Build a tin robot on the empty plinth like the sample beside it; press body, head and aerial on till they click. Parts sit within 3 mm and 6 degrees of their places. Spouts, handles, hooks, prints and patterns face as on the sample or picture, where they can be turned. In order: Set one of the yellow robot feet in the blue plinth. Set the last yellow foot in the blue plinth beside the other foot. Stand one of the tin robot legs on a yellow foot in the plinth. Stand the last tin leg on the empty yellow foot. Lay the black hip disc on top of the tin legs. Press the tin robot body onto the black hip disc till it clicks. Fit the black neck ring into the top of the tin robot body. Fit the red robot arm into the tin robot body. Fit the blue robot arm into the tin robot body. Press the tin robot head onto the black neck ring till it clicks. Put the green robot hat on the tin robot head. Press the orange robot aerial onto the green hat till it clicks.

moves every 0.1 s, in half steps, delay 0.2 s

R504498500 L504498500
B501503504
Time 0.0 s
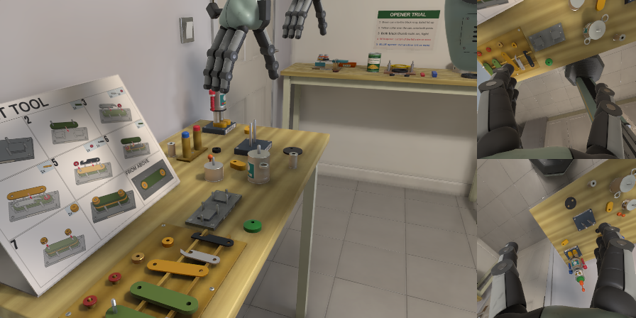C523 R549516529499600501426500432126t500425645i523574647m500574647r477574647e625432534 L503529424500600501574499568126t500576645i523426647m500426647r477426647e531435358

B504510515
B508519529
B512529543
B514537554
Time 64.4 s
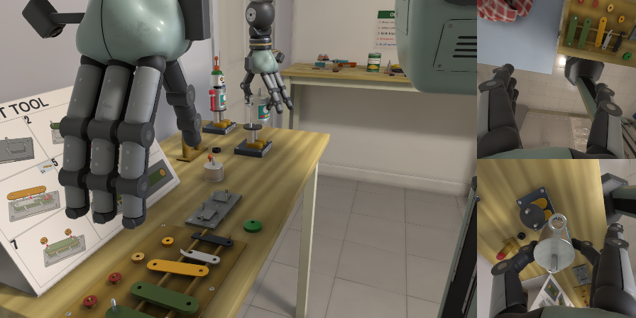C523 R512562504500600500579499439047t500464644i523586642m500529646r477582644e569465543 L481529326500600501530499595126t500576645i523426647m500426647r477426647e538436283

R487504543500456500500
R489508539500470500500
R494510526500484500500
R497510512
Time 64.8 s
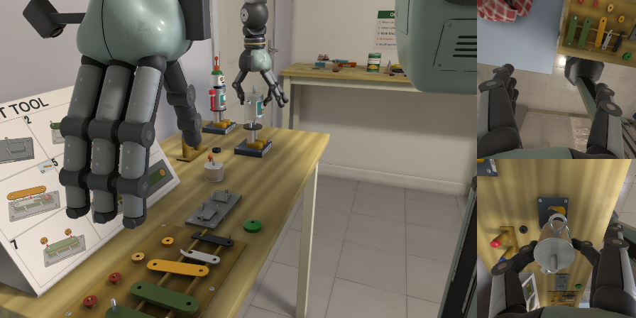C523 R510563513500600499596499471047t500464644i523586642m500529646r477582644e571465544 L481529326500600501530499595126t500576645i523426647m500426647r477426647e538436283

R500504504502498502500
R502500500
hold
hold
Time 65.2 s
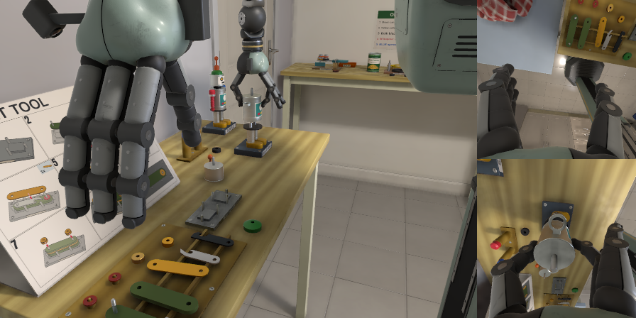C523 R508565517500600500598500478047t500464644i523586642m500529646r477582644e571466544 L481529326500600501530499595126t500576645i523426647m500426647r477426647e538436283

hold
hold
hold
hold
R502498498
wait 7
R504500500
R506502500500502502500
R506504500
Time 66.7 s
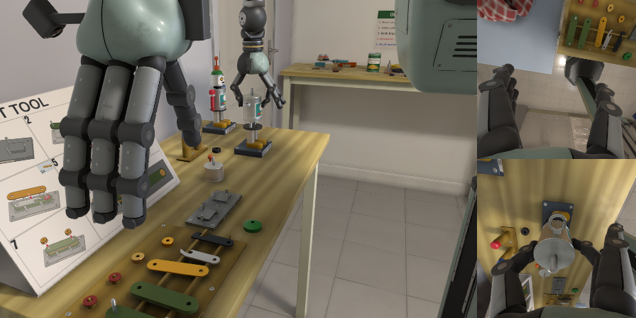C523 R508565517500600500598500478047t500464644i523586642m500529646r477582644e571466544 L481529326500600501530499595126t500576645i523426647m500426647r477426647e538436283

R506506502500500502500
R504508502
R502508500
R500508498
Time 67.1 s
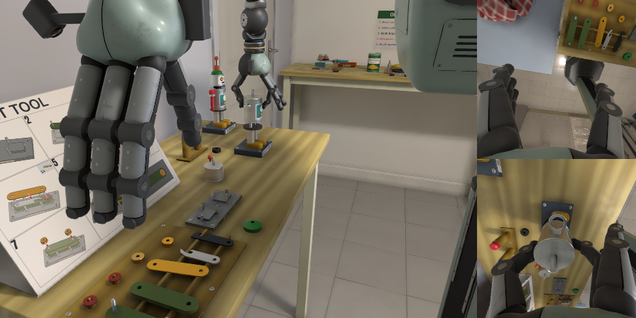C523 R509566517499600500597501478047t500464644i523586642m500529646r477582644e573467545 L481529326500600501530499595126t500576645i523426647m500426647r477426647e538436283

R502510498
R502510500
R502510500
R502508500
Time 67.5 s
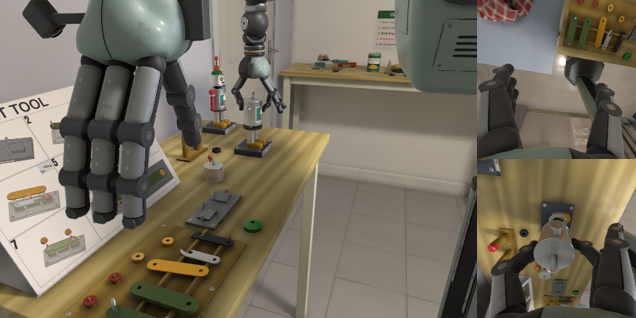C523 R509568517499600500597501478047t500464644i523586642m500529646r477582644e572468545 L481529326500600501530499595126t500576645i523426647m500426647r477426647e538436283

R502508500
R504512500
R504516500
R504520500
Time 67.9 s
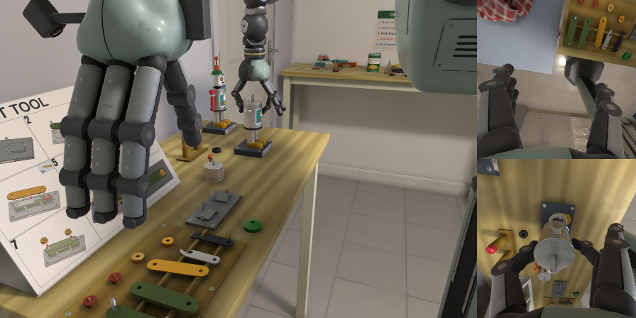C523 R509570517498600500597502478047t500464644i523586642m500529646r477582644e572469545 L481529326500600501530499595126t500576645i523426647m500426647r477426647e538436283

R504524500
R504528500
R504530500
R502500500
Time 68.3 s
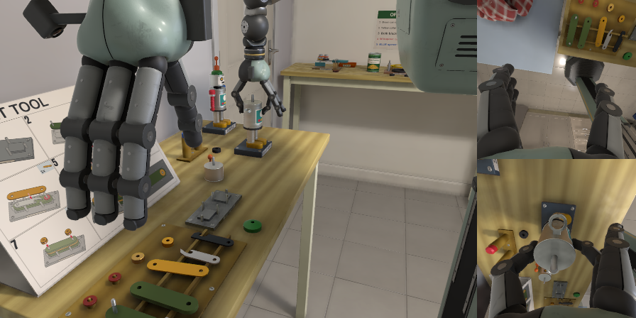C523 R509570517498600500597502478047t500464644i523586642m500529646r477582644e571469545 L481529325500600501530499595126t500576645i523426647m500426647r477426647e538436283

hold
hold
R504502500
hold
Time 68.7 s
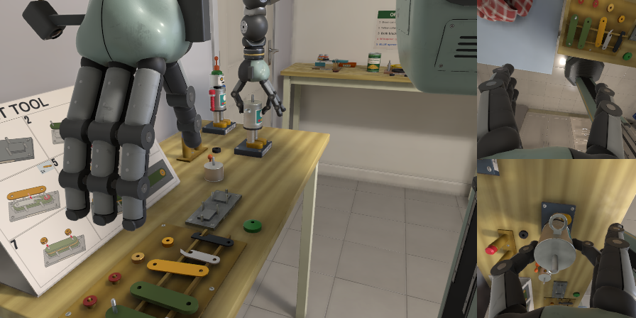C523 R508570517499600500597501478047t500465644i523586642m500530645r477582644e571469544 L481530326500600501530499595126t500576645i523426647m500426647r477426647e538436283

hold
R504500498
R504498498
R504498498
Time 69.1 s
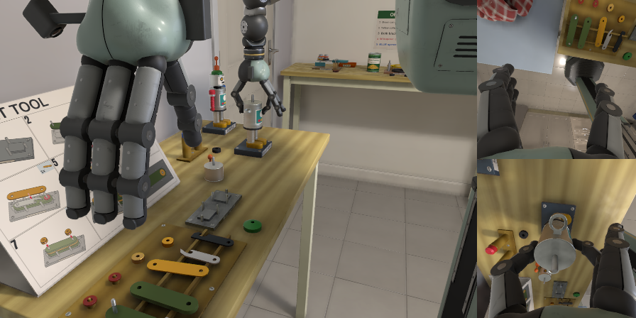C523 R508570517498600500597502478047t500465644i523586642m500530645r477582644e571469545 L481529326500600501530499595126t500576645i523426647m500426647r477426647e538436283

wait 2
R504496498t500516497i500501499m500475493
Rt500501500i500501500m500500501
Rt500499500
Ri500501499m500501500
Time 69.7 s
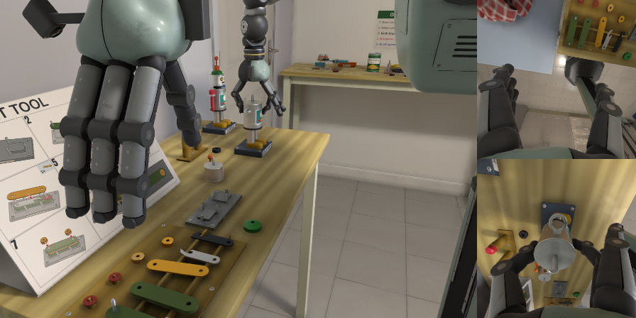C523 R509570517498600500597502478048t500464644i523586642m500529646r477582644e572469545 L481529326500600501530499595126t500576645i523426647m500426647r477426647e539436283

hold
R502496500t500500499m500501499r500501499
R502486500t500497500i500503499m500505500r500503499
R502470500t500493500i500509494m500509500r500511493
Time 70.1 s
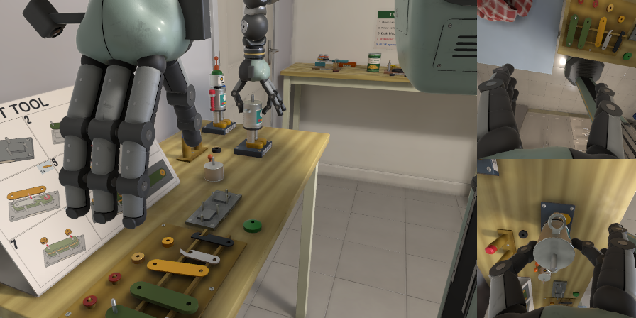C523 R509570517499600500597501478052t500461644i523586642m500531646r477582644e572469545 L481529326500600501530499595126t500576645i523426647m500426647r477426647e539436283

R502444498t500493501i500511492r500515490
R496424500t500496501i500510493
R476428498500490500500t500500501i500507495m500503500r500509493
R452444497500476498500t500502500r500504497e459462477
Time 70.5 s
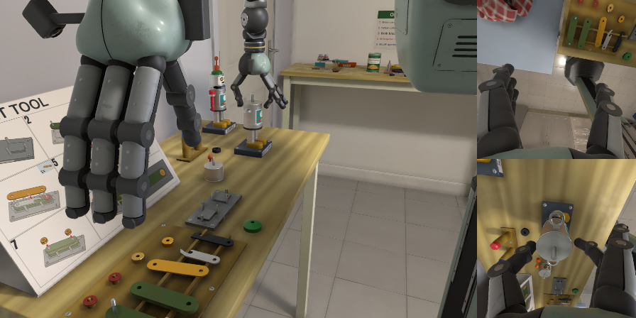C523 R509565517499600500597501478061t500458644i523591639m500537646r477588640e573467545 L481529326500600501530499595126t500576645i523426647m500426647r477426647e538436283

R446470496500456498500i500505495r500504497e450468472
R452492497500436498500e450480472
R458504495500426498500t500501500r500504497e450488472
R462506495500424498500i500503498r500504496e452490473
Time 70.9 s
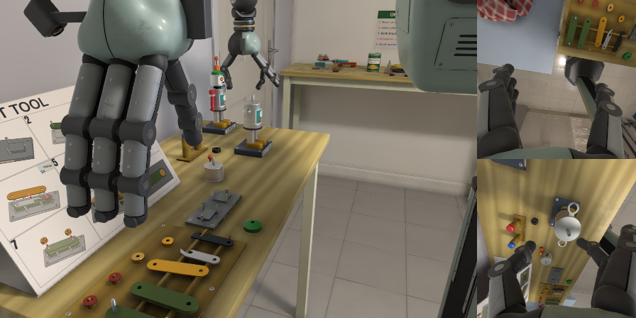C523 R500551516499600500600501496067t500456645i523599633m500541646r477597634e568460541 L481529326500600501530499595126t500576645i523426647m500426647r477426647e538435283

R466510498500424498500e456492473
R466516498500424498500r500503497e454496471
R468526498500424498500e458500473
R472534496502428500500
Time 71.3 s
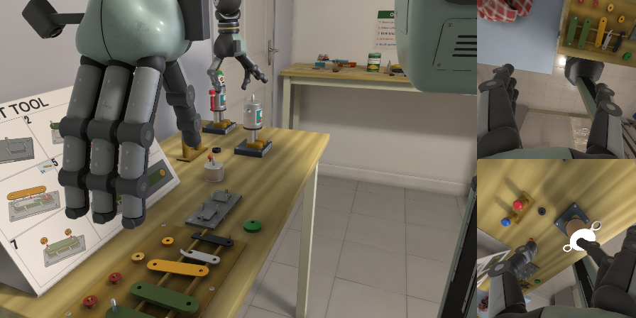C523 R491553516502600500586498551066t500457645i523603629m500541646r477601631e558457535 L481529326500600501530499595126t500576645i523426647m500426647r477426647e538436283

R474552498502438500500e465530486
R476568498502454500500e461548487
R480586499500476500500e465564492
R484594499e470572494
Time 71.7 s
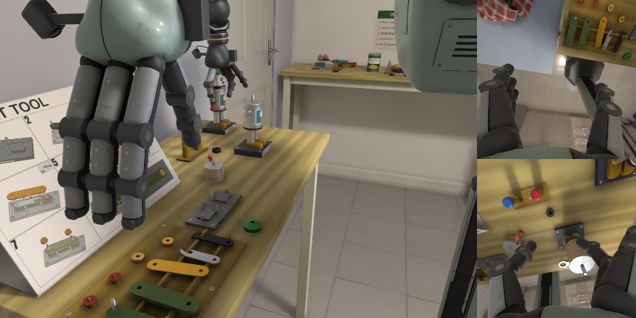C523 R485559515502600503552497585066t500457645i523603629m500541646r477602629e549460530 L481529326500600501530499595126t500576645i523426647m500426647r477426647e538436283

R492594501500500502500
R496582500
R500566498
R502552500
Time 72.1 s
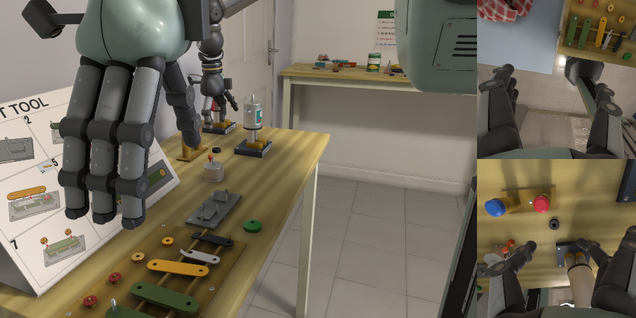C523 R480581515502600503538496592066t500457645i523603629m500541646r477602629e542474529 L481529326500600501530499595126t500576645i523426647m500426647r477426647e538436283

R502534502
R502518500
R502508500
hold
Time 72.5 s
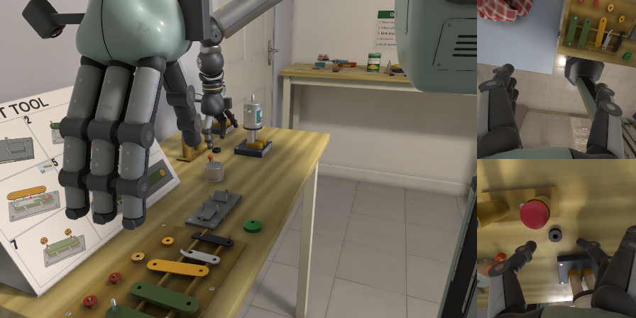C523 R479593515502600503538496592066t500457645i523603629m500541646r477602629e539481527 L481529326500600501530499595126t500576645i523426647m500426647r477426647e539436282

hold
hold
hold
R502506500t500503500m500496500
R502516500t500505500m500495500
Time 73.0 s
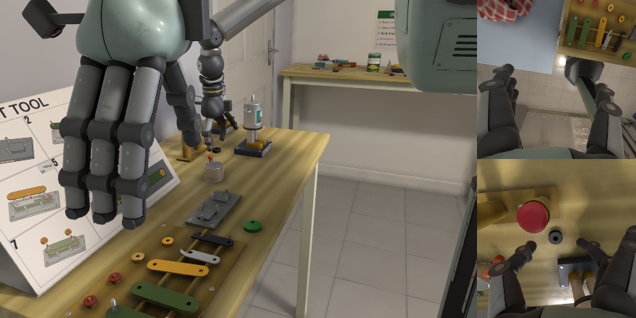C523 R479594515502600503538496592066t500457645i523603629m500541646r477602629e539482527 L481529326500600501530499595126t500576645i523426647m500426647r477426647e538436283

R504520500
R504518500t500505500m500495500
R502512500t500505500m500495500
R502506500t500505500m500495500
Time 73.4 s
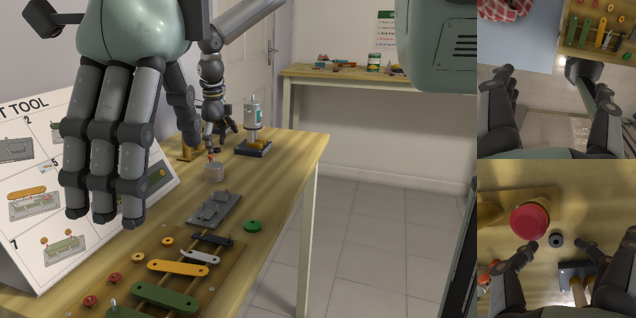C523 R479598515502600503538496592058t500461645i523603629m500537646r477602629e539483526 L481529326500600501530499595126t500576645i523426647m500426647r477426647e538436283

Rt500505500m500495500
R504502502t500505500m500495500
Rt500505500m500495500
Rt500505500m500495500
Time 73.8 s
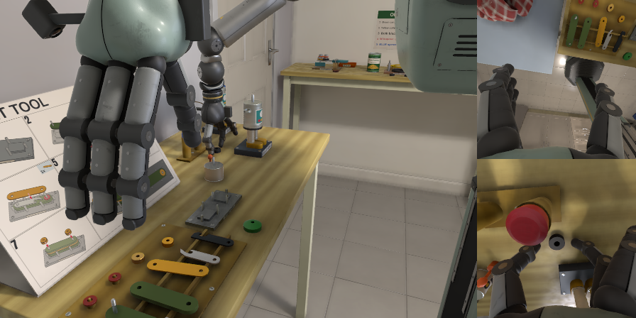C523 R479599514501600503538497592049t500464645i523603629m500531646r477602629e538485526 L481529325500600501530499595126t500576645i523426647m500426647r477426647e538435283

Rt500505500m500495500
Rt500505500m500495500
Rt500505500m500495500
Rt500505500m500495500
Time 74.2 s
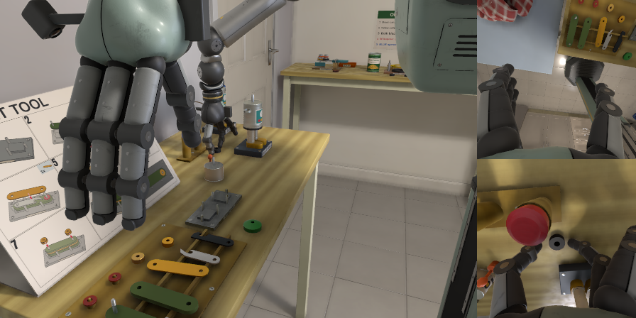C523 R479599514501600503538497592042t500467645i523603629m500526646r477602629e538485526 L481529326500600501530499595126t500576645i523426647m500426647r477426647e538436283

Rt500505500m500496500
Rt500505500m500496500
Rt500505500m500496500
Rt500505500m500496500
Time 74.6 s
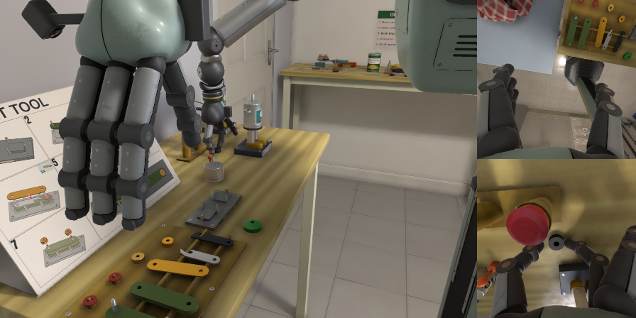C523 R479599514501600503538497592032t500470645i523603629m500520646r477602629e538485526 L481529326500600501530499595126t500576645i523426647m500426647r477426647e538436283

R504500502t500505500m500496500
R504496502t500505500m500495500
R504484502t500505500
R502468502t500502499m500497499
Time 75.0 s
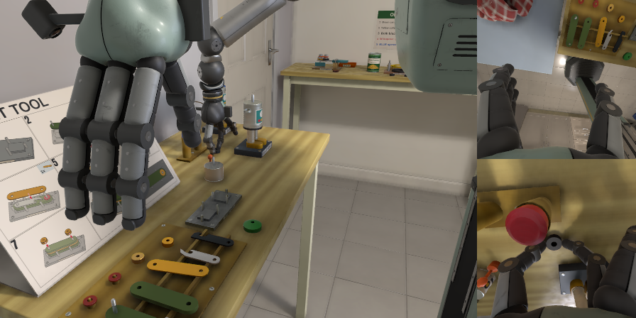C523 R479599515501600503538497592024t500474645i523603629m500516647r477602629e538485526 L481529326500600501530499595126t500576645i523426647m500426647r477426647e538436283

R504446500t500506498i500498502m500491496r500497503
R506424500t500509496i500494505m500485493r500494505
R510408501t500511496i500493506m500484493
R516398501i500493506r500494505
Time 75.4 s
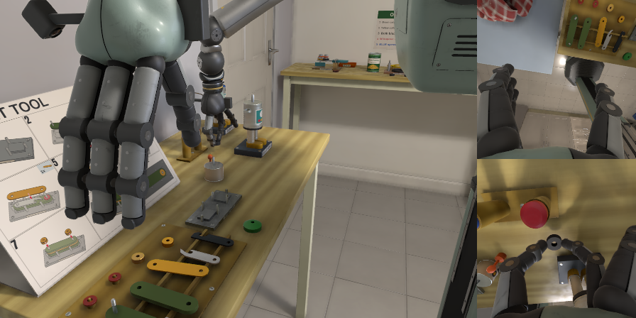C523 R479590515501600503539496592021t500476645i523602630m500515646r477602630e540480527 L481529326500600501530499595126t500576645i523426647m500426647r477426647e539436283

R526396502i500494505m500484494r500494505
R538404505t500510497i500494505r500493505
R554414506i500494504r500493505e552450524
R570426507r500493504
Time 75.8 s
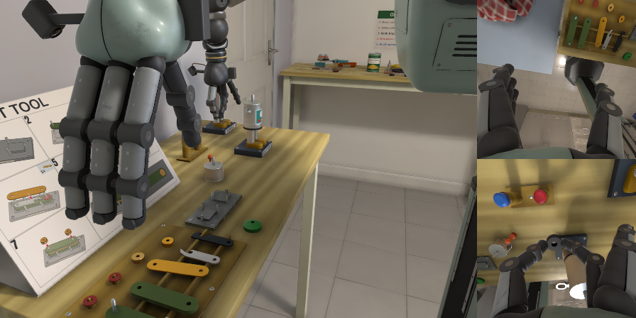C523 R484568515501600503539496592020t500477644i523594636m500514646r477595636e547469532 L481529326500600501530499595126t500576645i523426647m500426647r477426647e539436283

R576448507i500497502r500493504
R576464507i500496503m500484493
R566478505i500496503r500494503
R552488504i500498501r500495503
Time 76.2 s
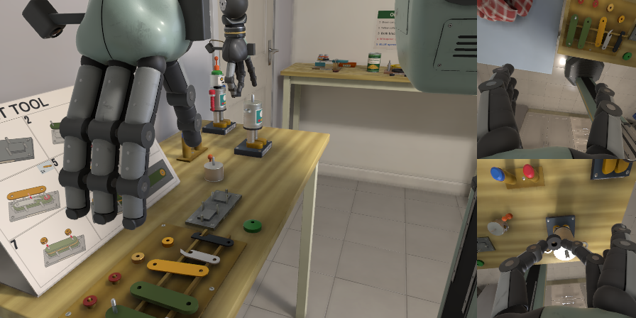C523 R498554516501600503539496592020t500477644i523589640m500514646r477586641e561460538 L481529326500600501530499595126t500576645i523426647m500426647r477426647e538436283

R532500502i500501499r500495502
R516506501
R508506501
Ri500505497r500498501
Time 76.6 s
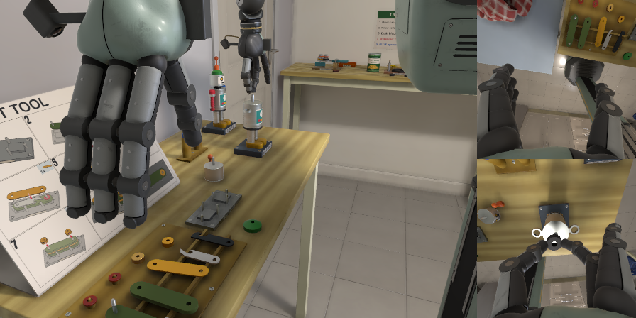C523 R508553517501600503539496592020t500477644i523584643m500514646r477580644e571461542 L481529326500600501530499595126t500576645i523426647m500426647r477426647e538436283

hold
hold
hold
hold
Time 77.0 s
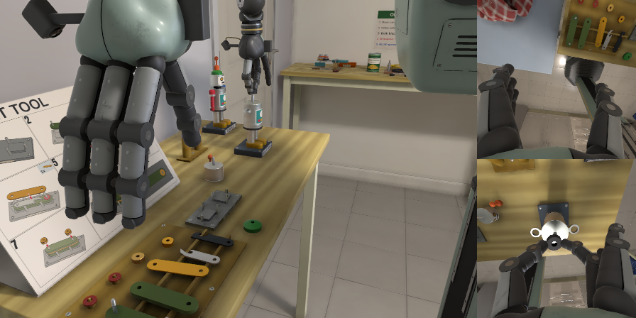C523 R508554517502600503539496592020t500477644i523586642m500514646r477578645e571461543 L481529326500600501530499595126t500576645i523426647m500426647r477426647e538436283

R502498500
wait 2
R504500500502500502500
R504502502
R504506502502500502500
R502508500
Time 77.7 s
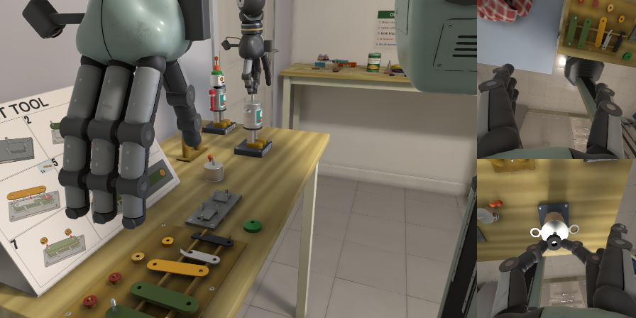C523 R508554517501600504539496592020t500477644i523589640m500514646r477577645e572461543 L481529326500600501530499595126t500576645i523426647m500426647r477426647e538436283

R502510500
R502510500
R502510500
R502508500
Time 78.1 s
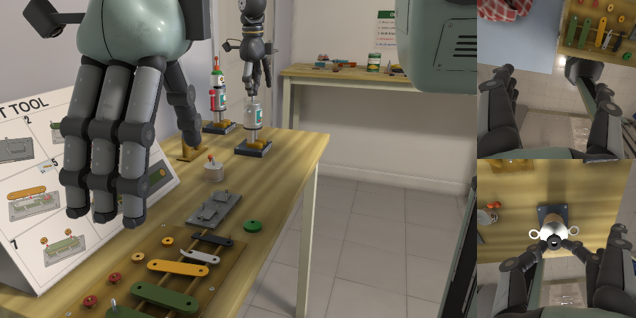C523 R508555517501600505539496592020t500477644i523589640m500514646r477577645e572462543 L481529326500600501530499595126t500576645i523426647m500426647r477426647e538436283

R502508498
R502508498
R502510500
R502510500
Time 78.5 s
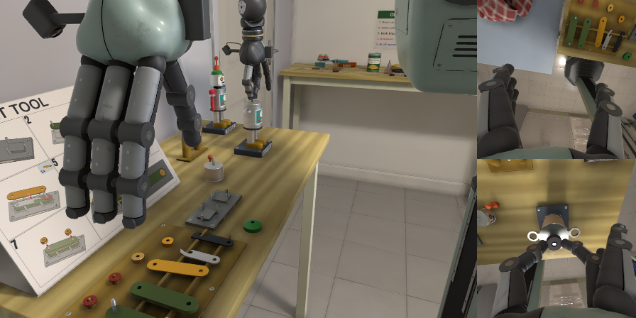C523 R508558517501600505539496592020t500477644i523589640m500514646r477577645e571463543 L481529326500600501530499595126t500576645i523426647m500426647r477426647e538436283

R502508498
R502508498
R502506500
hold
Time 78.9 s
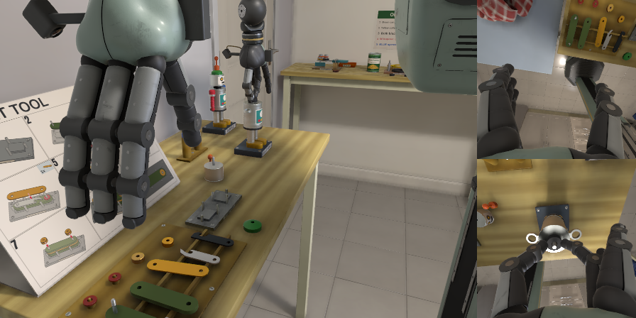C523 R508560517501600505539495592020t500477644i523589640m500514646r477577645e571464543 L481529326500600501530499595126t500576645i523426647m500426647r477426647e538436283

R502498500
hold
hold
hold
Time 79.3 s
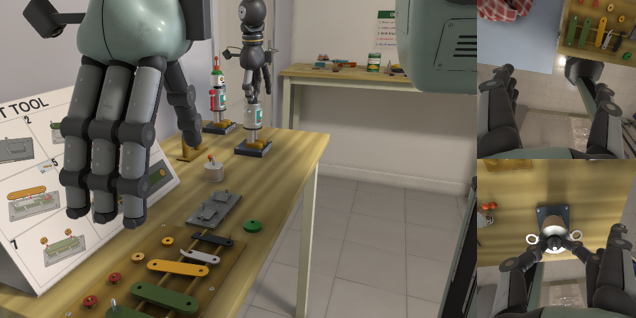C523 R508560517500600505539496592020t500477644i523589640m500514646r477577645e571464543 L481529326500600501530499595126t500576645i523426647m500426647r477426647e538436283

hold
hold
Rt500506499m500490496
R502498500t500501500m500498500
Rt500499500m500501500
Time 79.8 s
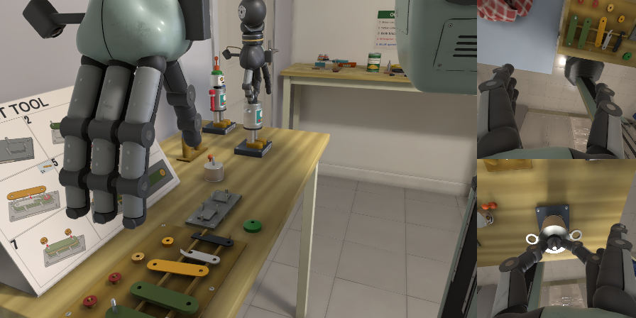C523 R508560517501600505539495592020t500477644i523589640m500514646r477577645e571464543 L481529326500600501530499595126t500576645i523426647m500426647r477426647e538436283

hold
Rt500499500m500501500
R502498500
R502488500t500496500m500504500
R500476500t500491500i500506496m500512500r500511494
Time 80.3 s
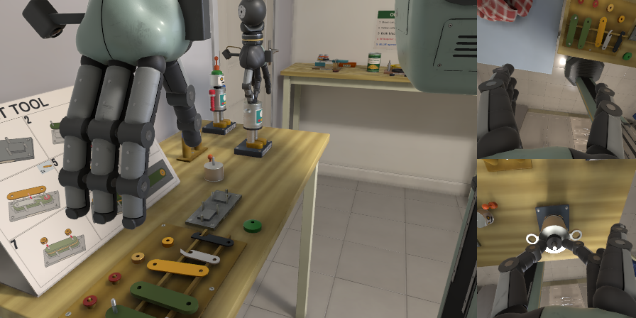C523 R508560517500600505539496592024t500475645i523589640m500516647r477577645e571464543 L481529326500600501530499595126t500576645i523426647m500426647r477426647e538436283

R488464499500502500500t500489500i500509493m500514500r500514492
R470464498500506500500t500493500i500507495m500511500r500517490e471470480
R442490498500518500500t500497500r500513491e444472468
R420520498498528500500t500501500i500504497m500502500r500511492e424494463
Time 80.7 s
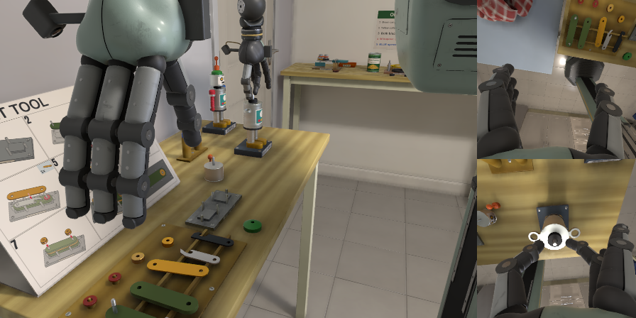C523 R507556517500600505539496592039t500469645i523592638m500525647r477585642e571462543 L481529326500600501530499595126t500576645i523426647m500426647r477426647e538436283

R412540498498532502500t500502500i500504496r500508494
R414544500498532502500i500504496r500506496
R418542500498532502500i500504497
R422540499498532504500i500508493
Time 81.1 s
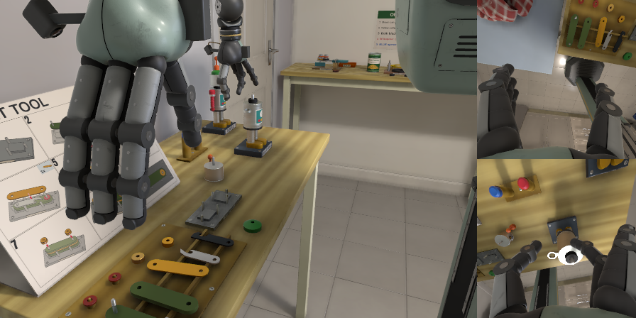C523 R491558517501600503555497583046t500466645i523597634m500531647r477600632e556461536 L481529326500600501530499595126t500576645i523426647m500426647r477426647e538436283

R432538497500530504500r500501499
R442536498500526502500i500504496r500502498
R454532499500516502500i500503497
R468528500500510502500
